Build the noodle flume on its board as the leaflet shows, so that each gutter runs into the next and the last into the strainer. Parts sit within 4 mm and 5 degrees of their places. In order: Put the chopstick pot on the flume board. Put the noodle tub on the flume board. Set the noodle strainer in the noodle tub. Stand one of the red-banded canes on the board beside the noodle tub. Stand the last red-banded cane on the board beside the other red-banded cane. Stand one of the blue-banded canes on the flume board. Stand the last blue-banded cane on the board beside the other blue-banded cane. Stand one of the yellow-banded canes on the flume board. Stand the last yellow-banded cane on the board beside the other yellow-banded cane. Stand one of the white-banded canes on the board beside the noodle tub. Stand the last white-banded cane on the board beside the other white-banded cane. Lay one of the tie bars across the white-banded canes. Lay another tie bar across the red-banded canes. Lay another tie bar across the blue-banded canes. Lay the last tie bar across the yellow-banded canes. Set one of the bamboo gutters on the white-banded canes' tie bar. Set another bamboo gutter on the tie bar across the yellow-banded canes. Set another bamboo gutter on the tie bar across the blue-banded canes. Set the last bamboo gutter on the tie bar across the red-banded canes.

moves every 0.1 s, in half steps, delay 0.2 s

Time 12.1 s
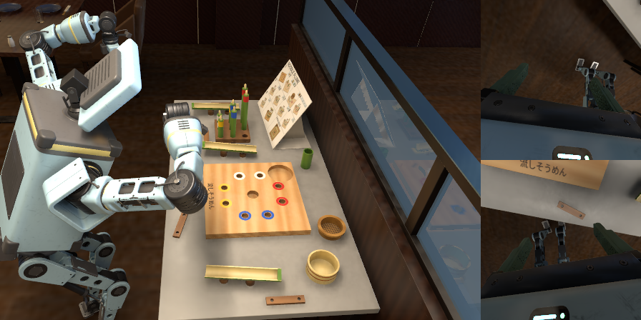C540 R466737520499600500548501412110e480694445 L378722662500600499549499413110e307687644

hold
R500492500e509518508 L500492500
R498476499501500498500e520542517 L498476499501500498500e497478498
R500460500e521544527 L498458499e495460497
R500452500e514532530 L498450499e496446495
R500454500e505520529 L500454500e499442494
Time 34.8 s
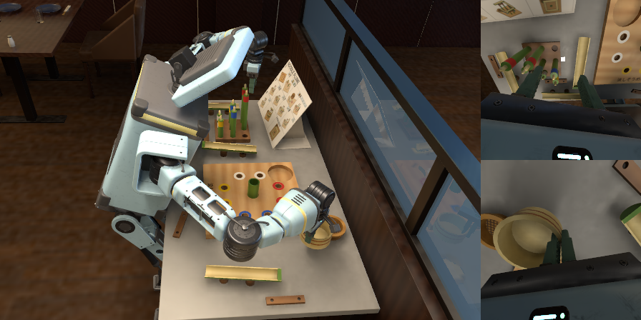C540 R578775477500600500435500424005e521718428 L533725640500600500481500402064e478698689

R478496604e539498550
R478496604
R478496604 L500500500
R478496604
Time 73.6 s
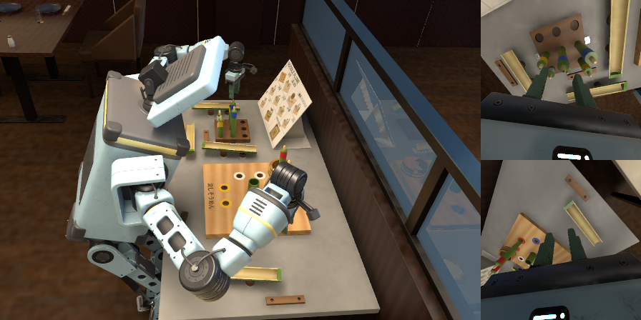C540 R552725442511598514448518416026e496704386 L514748661500600500455499411045e437704662

L497532493
L496546495
L499552497
L500554500
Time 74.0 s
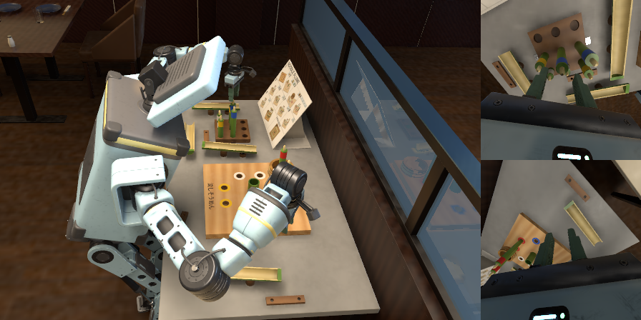C540 R552725442511598514448518416026e496704386 L514752660500600500455500411045e436705662

L500552500
L500546500
L500536500
L500520500503500499500
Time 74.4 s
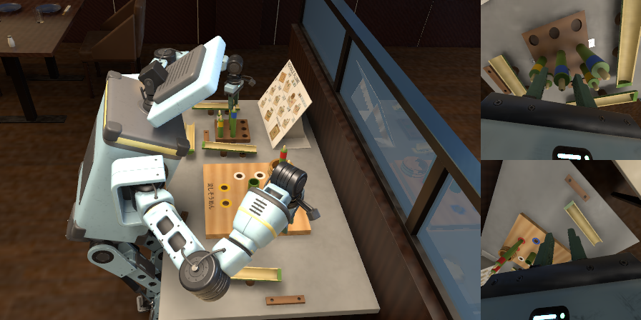C540 R552725442511598514448518416026e496704386 L514765660500600500455500411045e435709662

hold
hold
L500498500500500500460
L500498500500500500460
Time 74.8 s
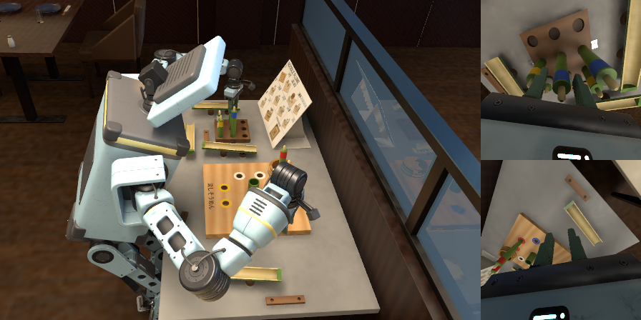C540 R552725442511598514448518416026e496704386 L514767660501600501455501411045e435709662

L500500500500500500462
hold
hold
hold
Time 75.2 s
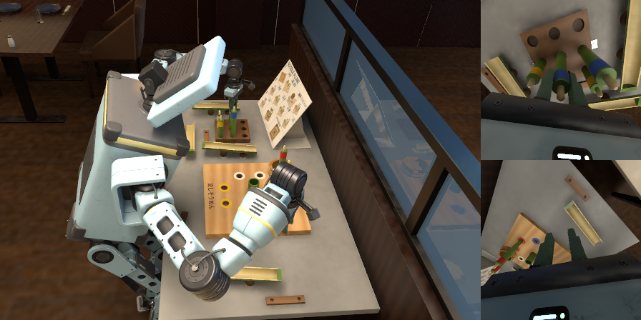C540 R552725442511598514448518416026e496704386 L514767660501600501455501411025e435709662

L500482500
L500464500
L502444501498500499500
L504434498
L524432489e531478496
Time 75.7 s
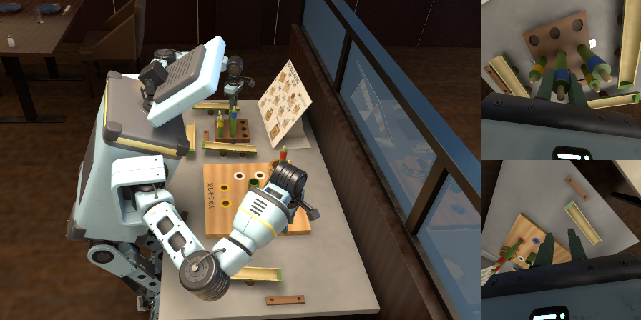C540 R552725442511598514448518416026e496704386 L514762660501600501455501411025e435708662

L548442476e556476490
L567454457
L573466440
L569472423500500500500
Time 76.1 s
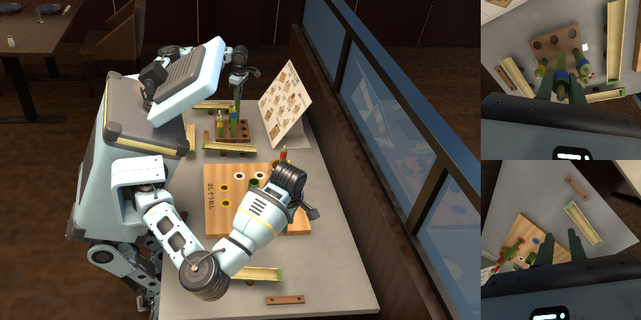C540 R552724442511598514448518416026e496704386 L520748657501600501455501410025e441704661

L561476413
L551480407
L544480403e562484468
L536482400e555484468
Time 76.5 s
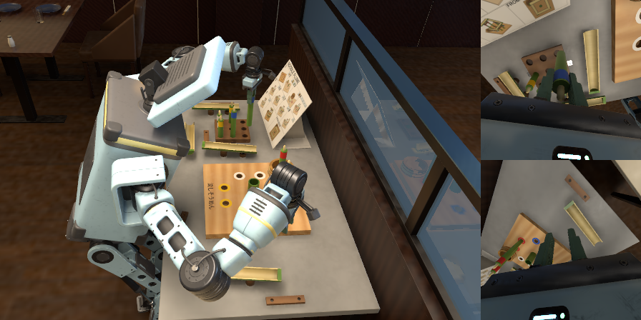C540 R552725442511598514448518416026e496704386 L534743639500600501456501410025e457702656

L531482397e554484466
L527484397e554486463
L525482395e554486458
L521484395e554488456
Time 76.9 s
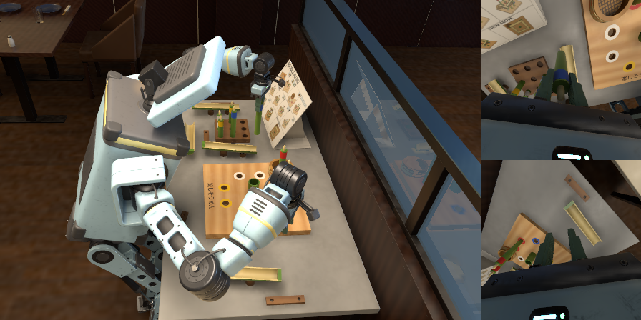C540 R552725442511598514448518416026e496704386 L542739618501600501456501410025e469699649

L519486394499500502500e554492451
L517488393e552490447
L517490393e549486444
L516492392e546488441
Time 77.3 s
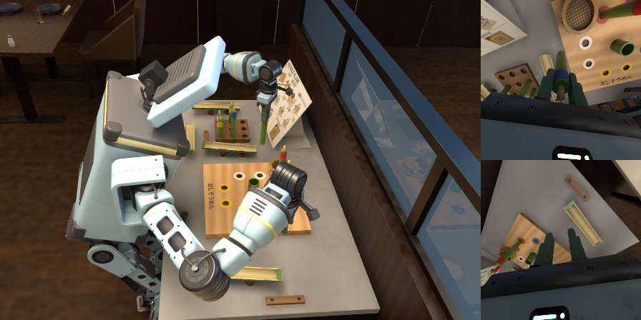C540 R552725442511598514448518416026e496704386 L546736595500600501456501410025e481696639

L513496393e546492437
L511496391e545492431
L510500393e542496429
L508506392e540500424
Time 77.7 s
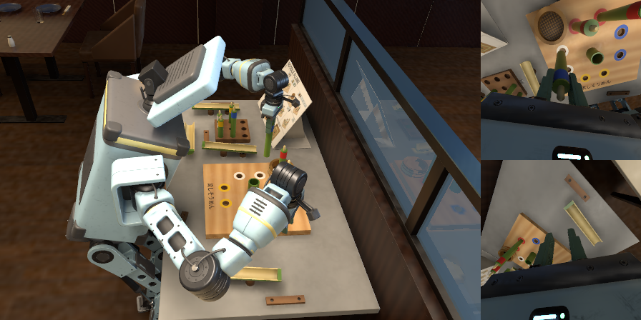C540 R552725442511598514448518416026e496704386 L549734572500600501456501410025e492694626

L507512391e534500422
L506518393e530502422
L504528396e527510423
L499538400e524518423
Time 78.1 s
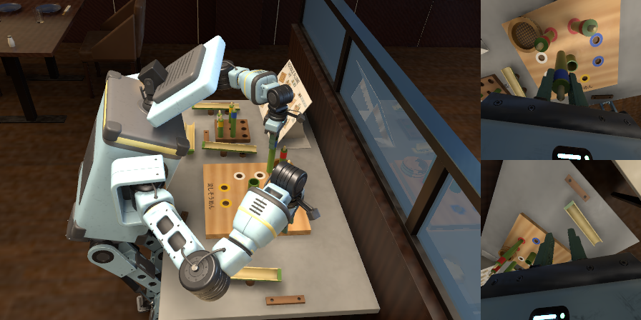C540 R552724442512598514448518416026e496704386 L550736548500600501456501410025e500693610

L499542403e519520425
L497548414e515524431
L493554428499500502500e510528443
L496544450e505522458
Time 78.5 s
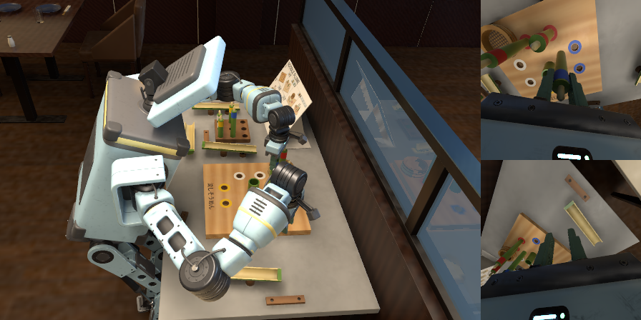C540 R552725442511598514448518416026e496704386 L550745527500600501456501410025e506696593

L496532472
L497516489
hold
hold
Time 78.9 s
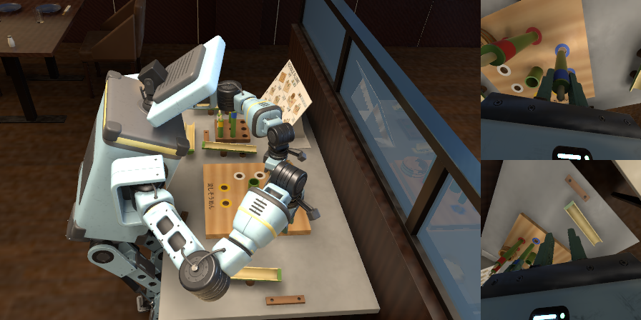C540 R552724442511598514448518416026e496704386 L549753517500600501456501410025e507701583

hold
L500500500
L500508500
L499520497501500498500
L498530496
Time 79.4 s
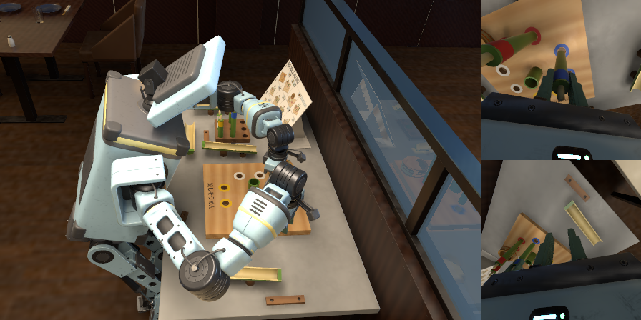C540 R552725442511598514448518416026e496704386 L549753517500600501456500410025e507701583

L498534496
L498536499
L500534500501500498500
L500532500
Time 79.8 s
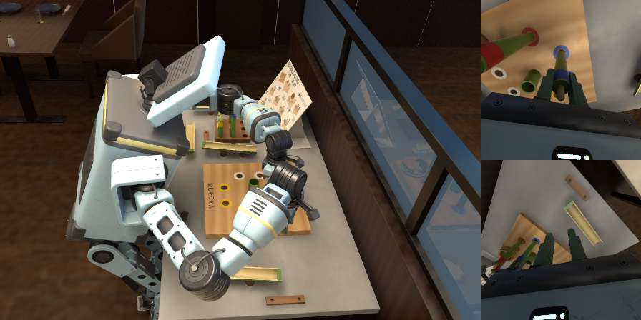C540 R552725442511598514448518416026e496704386 L549761517501600501455501410025e507706583

L499526502
L501518503
hold
hold
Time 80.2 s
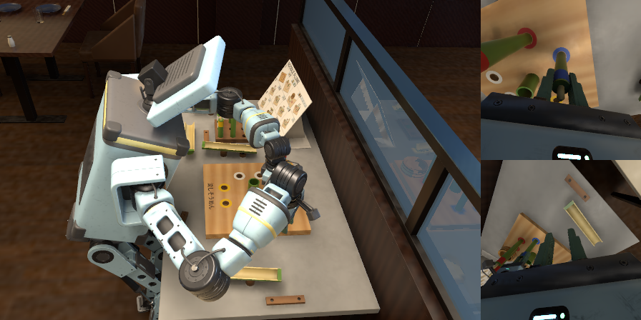C540 R552725442511598514448518416026e496704386 L548766517501600501455501411025e507708583

hold
L500502500502500501517
hold
hold
hold
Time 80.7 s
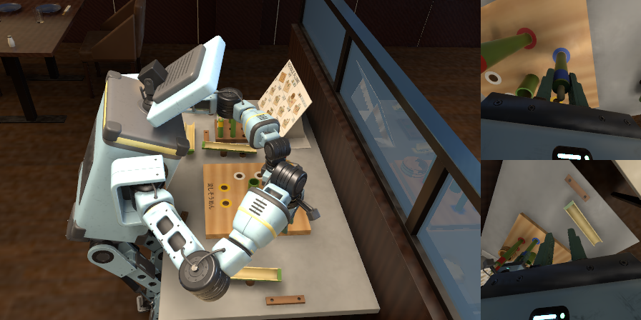C540 R552725442511598514448518416026e496704386 L549767517501600501455501410032e507709583

L500490500
L500472500
L500448500e500466500
L500428500e498456503
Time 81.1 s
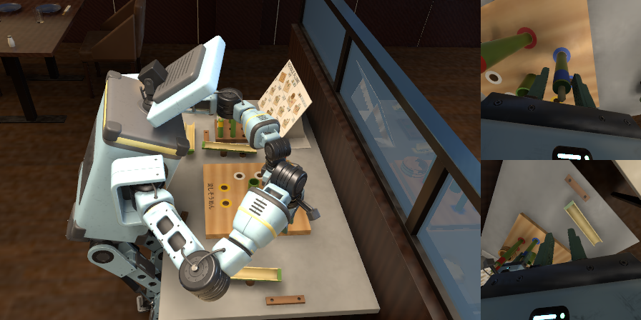C540 R552725442511598514448518416026e496704386 L549766517501600502455502411042e507709583

L500420504e496454507
L496422514
L490432539498500499500
L482450571
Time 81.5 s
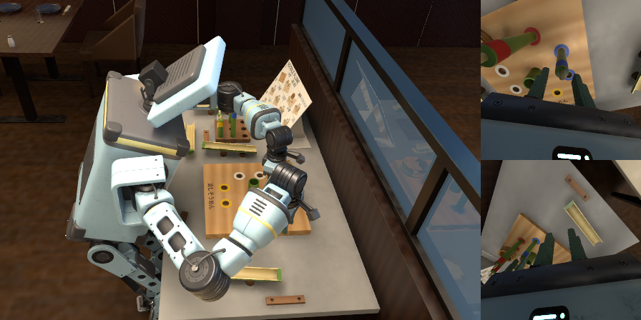C540 R552725442511598514448518416026e496704386 L548753517501600502456502410042e507701583

L476464596500500500503
L472476605e474488602
L471486607e467490602
L470492609
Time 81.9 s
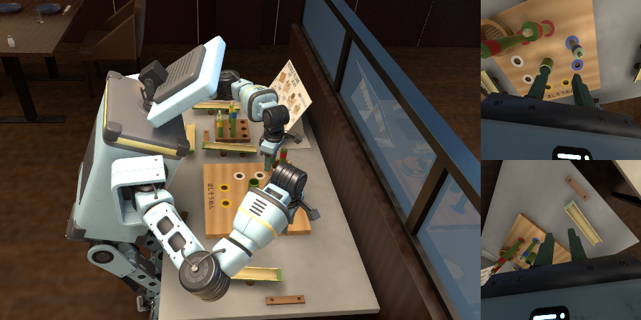C540 R552725442511598514448518416026e496704386 L545741531502600501456502410044e505695597

L470496609
L470496609
L470496609499500502500
L468496608e439502582
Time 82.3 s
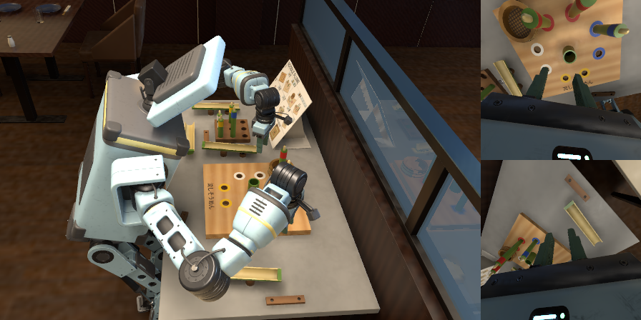C540 R552725442511598514448518416026e496704386 L539738554502600501456502410045e497695619

L468498608e436502576
L470498609e433506569
L470498609e429508564
L470498609e425506559
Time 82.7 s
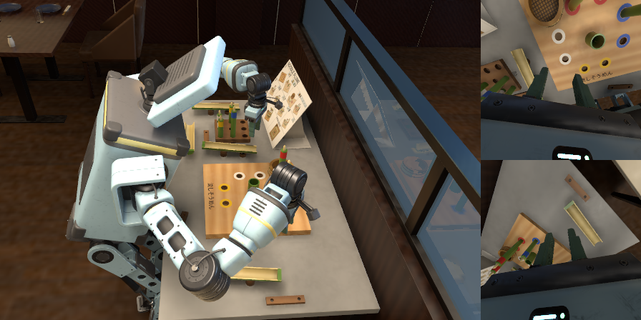C540 R552725442511598514448518416026e496704386 L532738580501600500456501410045e480697641

L468504608e424510554
L470502609
L471502607
L471502607
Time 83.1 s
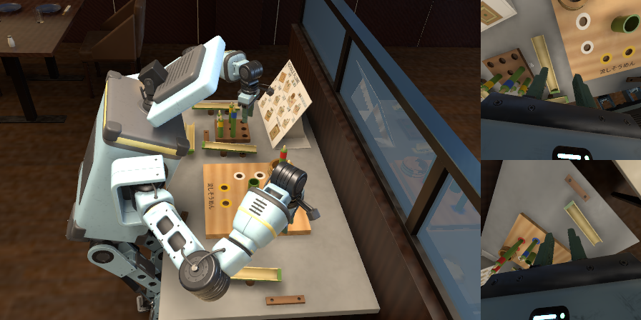C540 R552725442511598514448518416026e496704386 L526737601501600500456500410045e467698650

L468508608
L470512609
L473518601e439504518
L474530590
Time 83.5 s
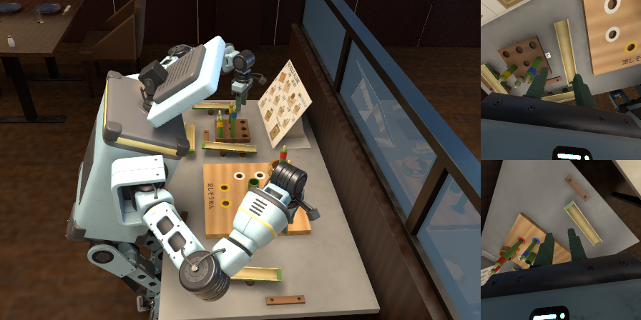C540 R552725442511598514448518416026e496704386 L520738624500600500455500410045e452701658

L480536570
L487538539
L495526516
L501512503
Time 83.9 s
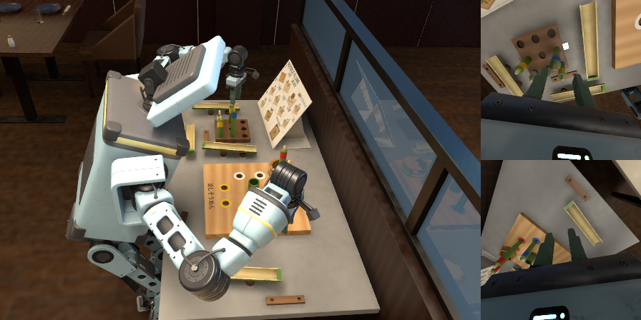C540 R552725442511598514448518416026e496704386 L515744643500600500455500410045e440703661

hold
hold
hold
L500516500
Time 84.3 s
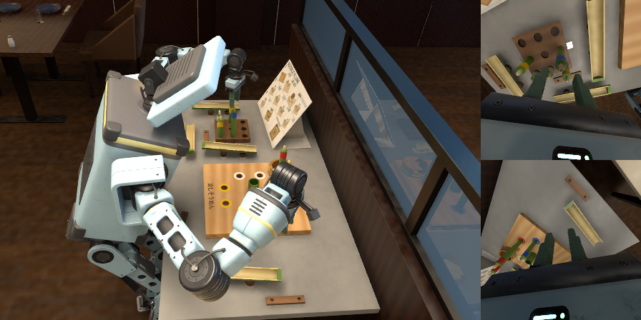C540 R552725442511598514448518416026e496704386 L514748645500600500455500410045e439704662

L503532499
L502546501
L500550500
L500554500500498500500
